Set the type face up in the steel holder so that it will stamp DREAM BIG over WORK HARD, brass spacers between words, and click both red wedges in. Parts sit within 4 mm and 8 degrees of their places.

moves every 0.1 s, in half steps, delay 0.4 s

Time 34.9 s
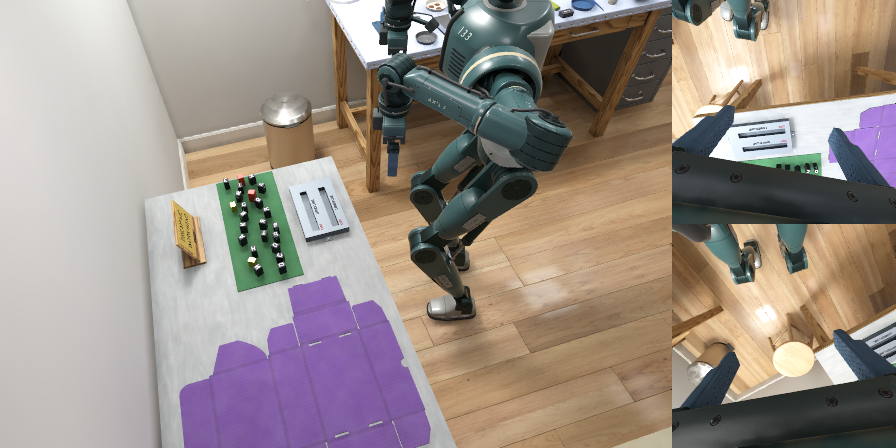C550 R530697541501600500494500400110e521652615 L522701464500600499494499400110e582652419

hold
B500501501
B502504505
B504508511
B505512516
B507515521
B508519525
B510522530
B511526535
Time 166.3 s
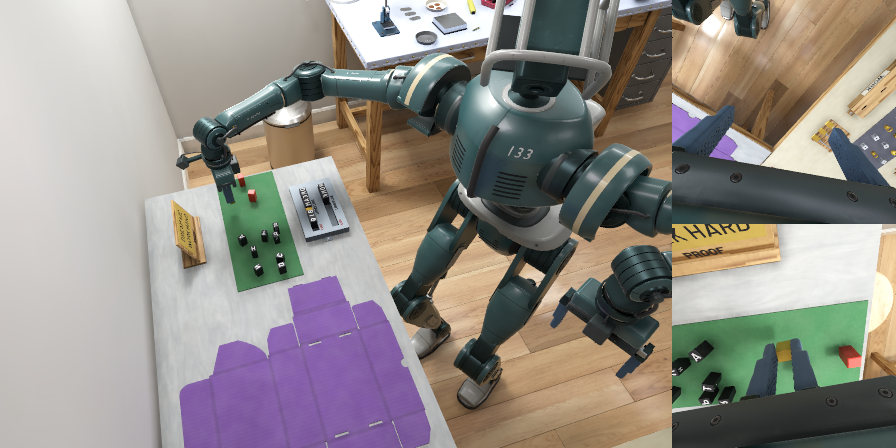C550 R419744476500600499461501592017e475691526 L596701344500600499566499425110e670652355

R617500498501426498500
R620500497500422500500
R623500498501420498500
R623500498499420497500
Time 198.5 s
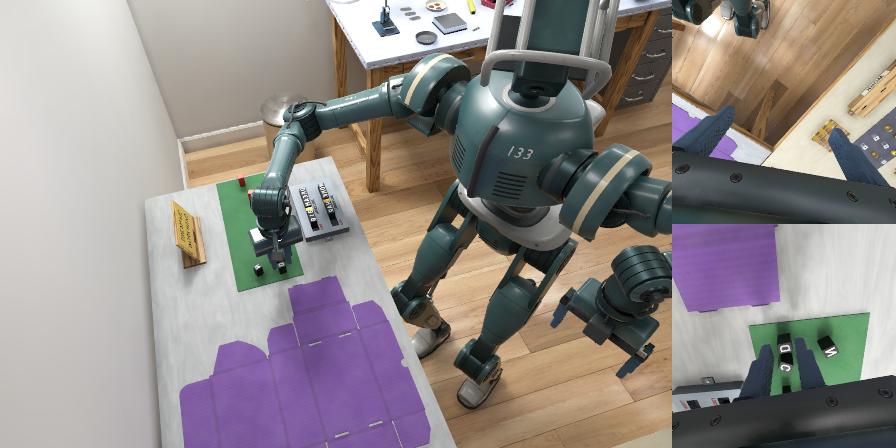C550 R457748424501600500408500460026e470700498 L596701344500600499566499425110e670652355

hold
hold
R500500500500500500483
hold
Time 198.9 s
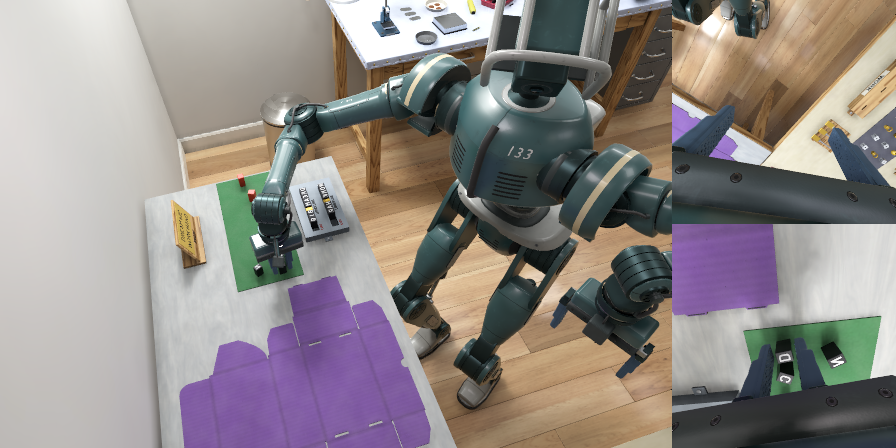C550 R457753424501600500408500460026e471702498 L596701344500600499566499425110e670652355

hold
hold
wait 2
R500486500
R500470500
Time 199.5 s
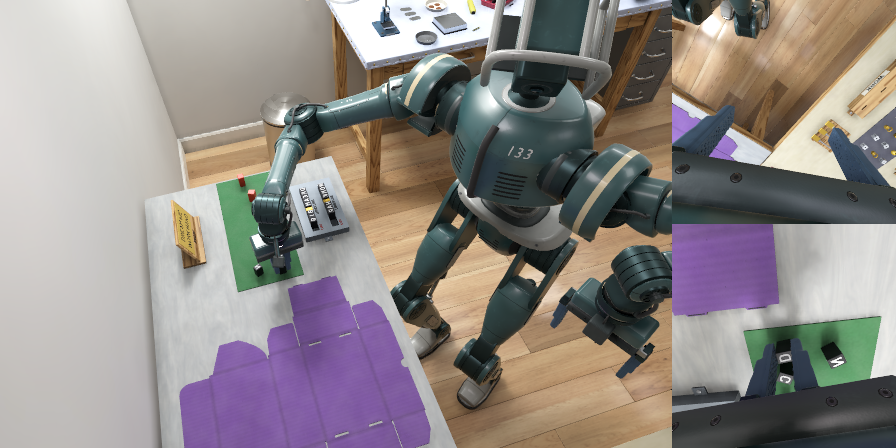C550 R457753424501600500408500460017e471702498 L596701344500600499566499425110e670652355

R500452500
R502446501
R509458509
R518476522501502498500
R533490541500504500500
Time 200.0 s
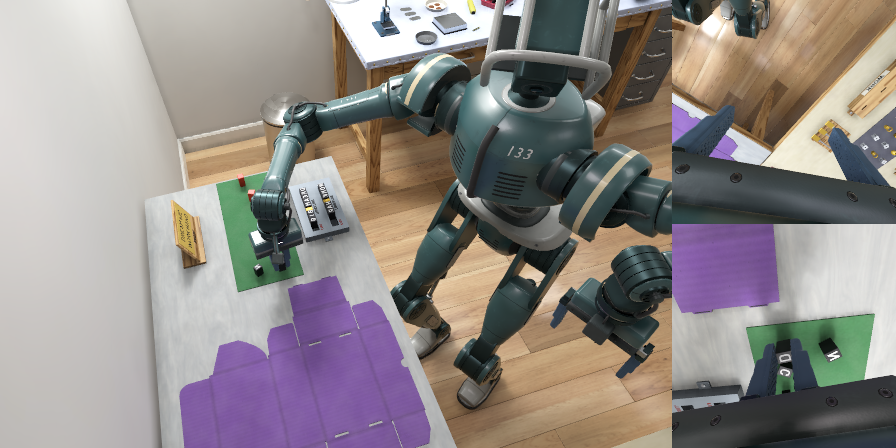C550 R457749424501600500408500460017e470701498 L596701344500600499566499425110e670652355

R548498557500506500500
R560500572500506500500
R568500583501508498500
R573500587501508498500
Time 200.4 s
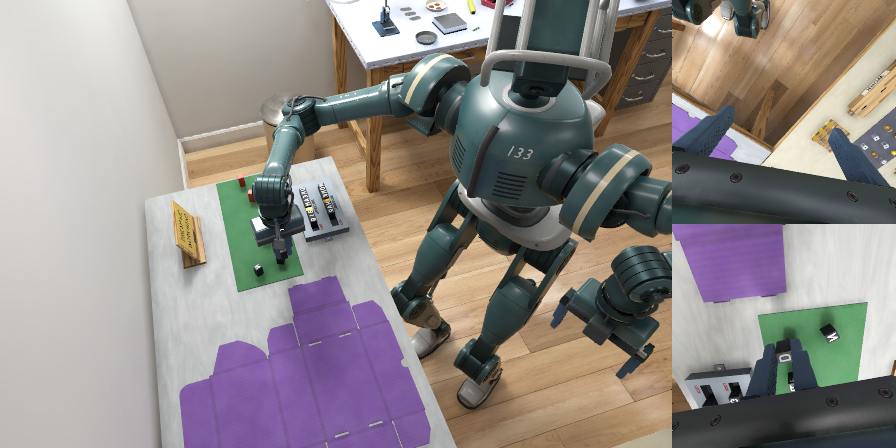C550 R459741428501600500408500461017e470698500 L596701344500600499566499425110e670652355

R571500586501508498500
R565500577501508498500
R550500561501506498500
R535506542501504498500
